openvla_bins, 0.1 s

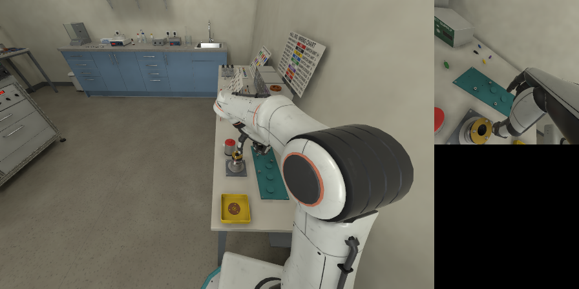R 172 32 743, 1 73 68, 100 1 -1, 66, tips 21 6 177, 22 125 178, 9 62 105, -14 57 94, -30 55 84. Camera 682, 0 -73 -68

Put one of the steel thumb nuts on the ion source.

138 135 130 128 129 128 95 128 130 128 128 125 127 128 128 128 128 128 128 128 128 128
